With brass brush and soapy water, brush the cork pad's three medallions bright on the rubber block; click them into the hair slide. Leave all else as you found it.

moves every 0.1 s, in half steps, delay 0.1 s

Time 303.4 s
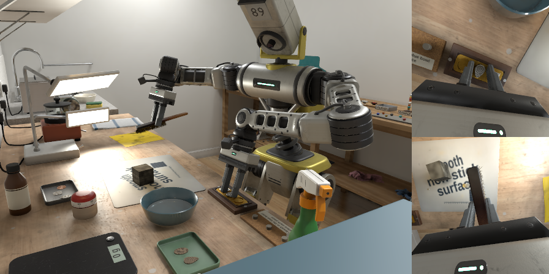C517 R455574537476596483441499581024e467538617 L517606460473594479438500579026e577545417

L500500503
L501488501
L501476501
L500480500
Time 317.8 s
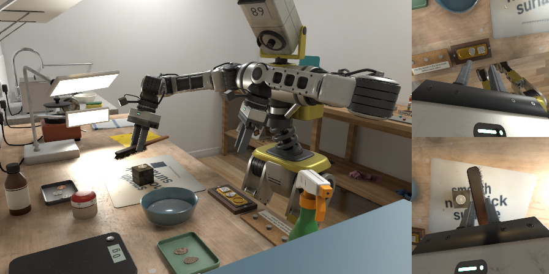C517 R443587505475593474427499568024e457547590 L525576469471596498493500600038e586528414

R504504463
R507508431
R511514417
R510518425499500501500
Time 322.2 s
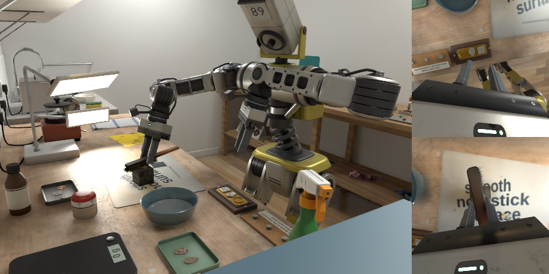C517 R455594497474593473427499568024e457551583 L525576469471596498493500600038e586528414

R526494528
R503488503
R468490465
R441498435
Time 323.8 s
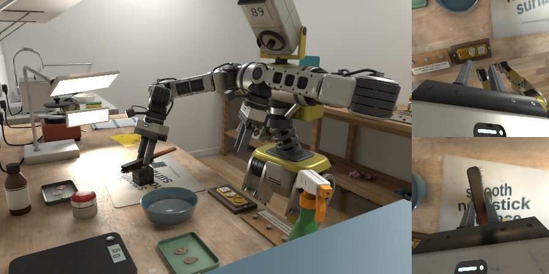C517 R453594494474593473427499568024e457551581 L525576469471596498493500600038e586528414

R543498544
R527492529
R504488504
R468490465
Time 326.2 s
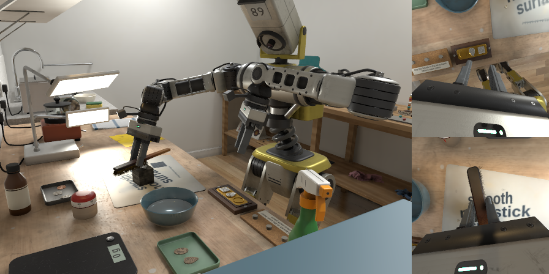C517 R446594486475593474427499568024e456551573 L525576469471596498493500600038e586528414

R535502538
R543500547
R546500550
R546500550
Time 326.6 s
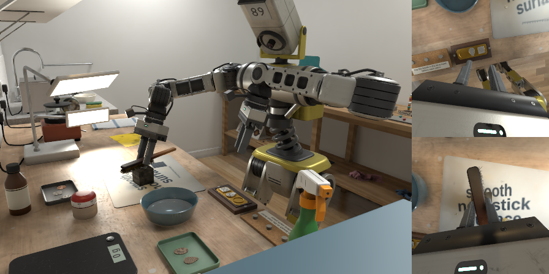C517 R453594494474593473427499568024e457551581 L525576469471596498493500600038e586528414

R542498546
R526494528
R503488503
R468490465
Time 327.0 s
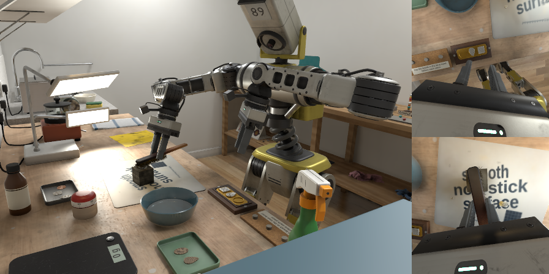C517 R460593502475593474427499569024e457551585 L525576470471596498493500600038e586528414

R439498434
R434504428e496494439
R443508438
R465510464
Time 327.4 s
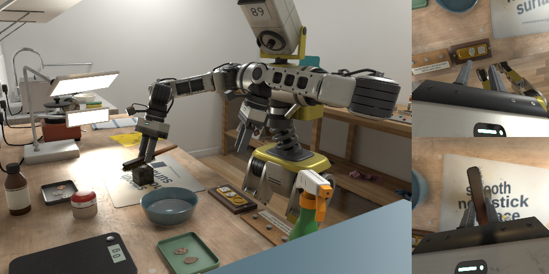C517 R448593489475593474427499569024e456550574 L525576469471596498493500600038e586528414

R486512488
hold
R501504501
hold
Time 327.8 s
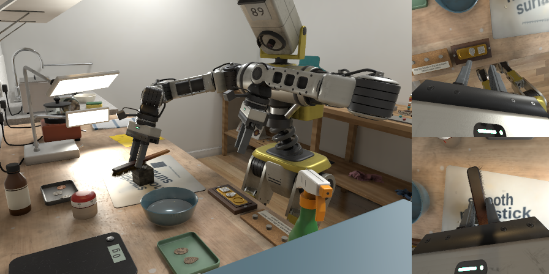C517 R445594486475593474427499568024e456550573 L525576470471596498493500600038e586528414

hold
R519502521
R539500540
R546500550
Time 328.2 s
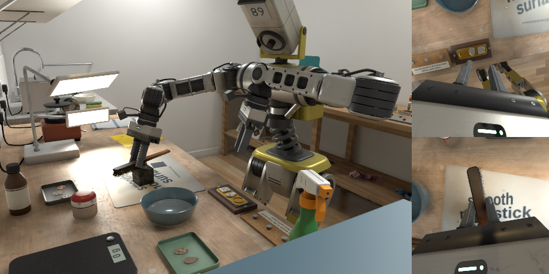C517 R448594489474593474427499568024e456551576 L525576469471596498493500600038e586528414

R545500549
R545500549
R543498544
R527492529
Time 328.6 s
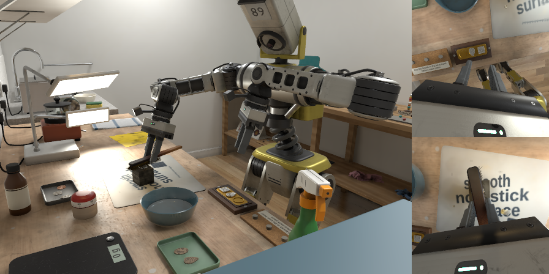C517 R458594499474593473427499568024e457551585 L525576469471596498493500600038e586528414

R504488504
R468490465
R441498435
R432506429
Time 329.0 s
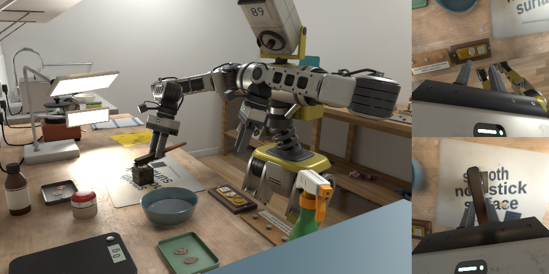C517 R455592497475593474427499568024e456550580 L525576470471596498493500600038e586528414

R440508438
R466510463
R492512491
R518508519
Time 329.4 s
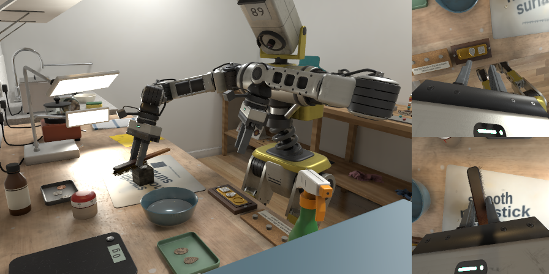C517 R446594486475593474427499568024e457551573 L525576469471596498493500600038e586528414

R536502540
R545500549
R546500550e501494540
R545500549e501492540
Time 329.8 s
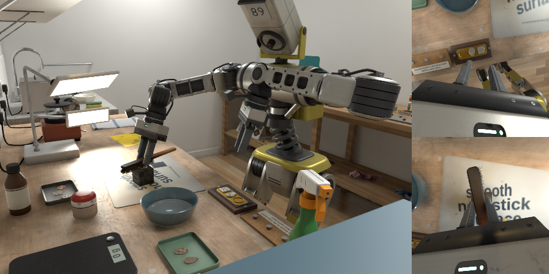C517 R453594494474593473427499568024e457551581 L525576469471596498493500600038e586528414

R542498546
R526492528
R504488504
R469490463
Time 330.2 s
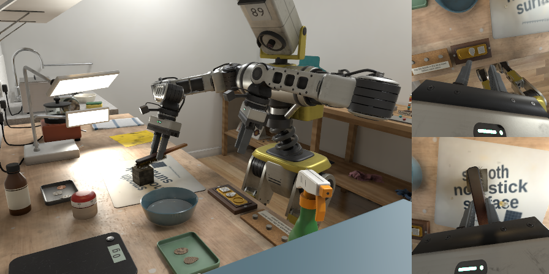C517 R460593502475593474427499568024e457550585 L525576470471596498493500600038e586528414

R439498434
R432504429
R442508439
R466512463
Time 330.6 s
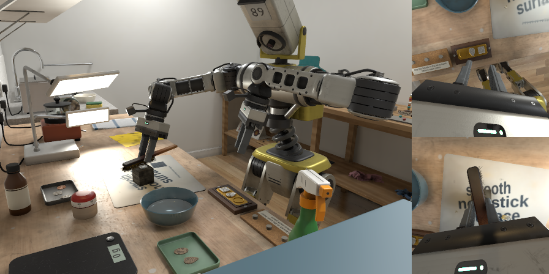C517 R448593489475593474427499568024e456550574 L525576469471596498493500600038e586528414

R492512491
R518506519
R536502540
R543500547
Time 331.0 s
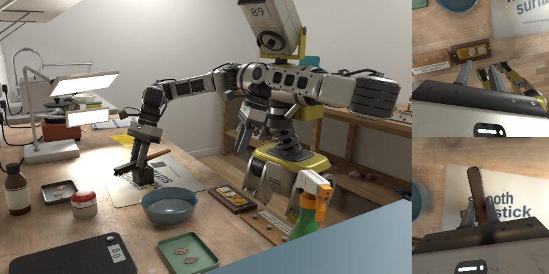C517 R448594489474593473427499568024e456551576 L525576469471596498493500600038e586528414

R545500549
R545500549
R542498546
R526488531
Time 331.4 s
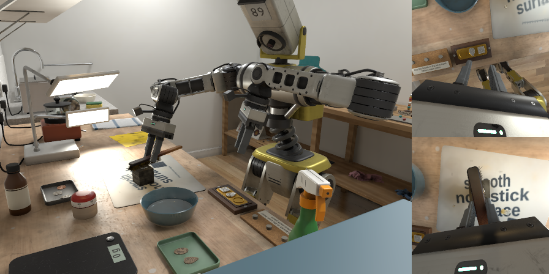C517 R458594499474593473427499568024e457551585 L525576469471596498493500600038e586528414

R501478518
R465472532
R442474553e509472563
R459484541
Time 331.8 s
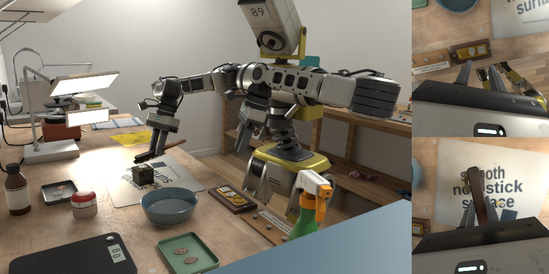C517 R455589506475593474427499568024e458547593 L525576469471596498493500600038e586528414

R485494514
hold
R499500499
R499498501
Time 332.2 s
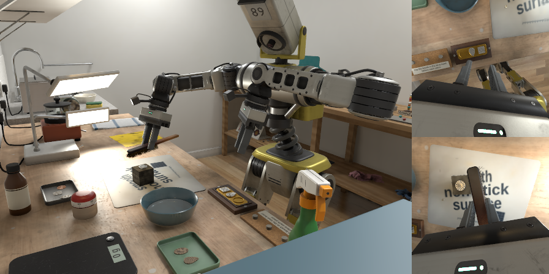C517 R452588510475593474427499568024e458546595 L525576469471596498493500600038e586528414

R507494505499492499500
R514490509499480499500 L496500501
R519488515500472500500 L474504507
R523490519500466500500 L450508513
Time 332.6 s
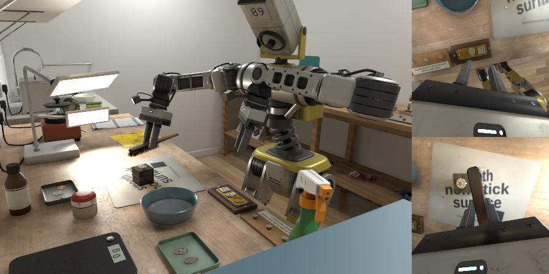C517 R453586511478593471421500561024e459545599 L524576470471596498493500600038e583528415

R526494520499464499500 L427510521501502501500
R527500521499464499500 L415514529500504503500
R527506524497466500500 L409514531500504503500
R529512525497466500500 L408514530500504503500
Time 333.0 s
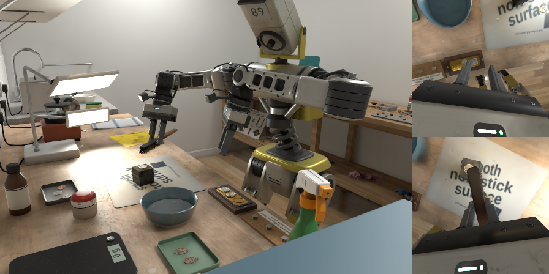C517 R459585516486593466408500538024e462544607 L508578475470595499495500600038e567530420

R527516527500464500500 L408514527500504503500e430504537
R524518527500464500500 L408514527500504503500e432500544
R523520528499466499500e521492538 L407512528500504503500
R523520528497466500500 L408512530500504503500
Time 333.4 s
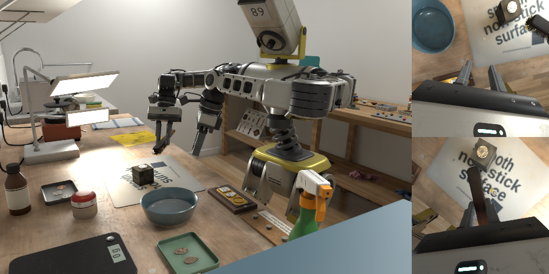C517 R465589522496592462401501513024e467544615 L488582481469595499498500600038e552531429

R524518529499464501500 L408512530500504506500
R525520534500464500500 L410516529
R528518537499464499500 L407514528500502503500
R532520541499464499500 L410514529500504503500
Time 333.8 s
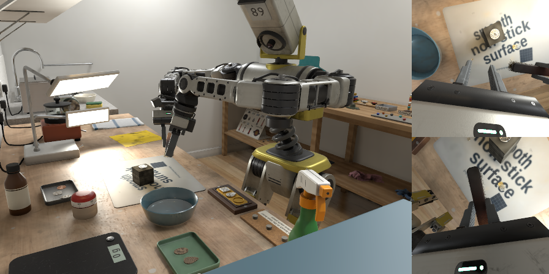C517 R470593528506592461401500486024e472541623 L468584487468595500500500600038e539533442

R535520544499464501500 L421510523
R535520544499464501500 L437508517500502503500
R536518545500464500500 L466504510
R535520547499466499500 L489502502
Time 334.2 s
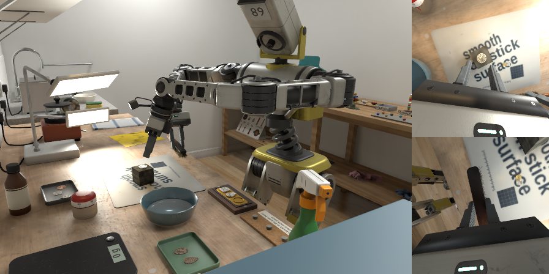C517 R477598538516592463408500460024e478537630 L453587492467594501502500600038e531535453

R531532540499470499500 L499500499
R524544532500476500500
R513542518
R504530507500496500500
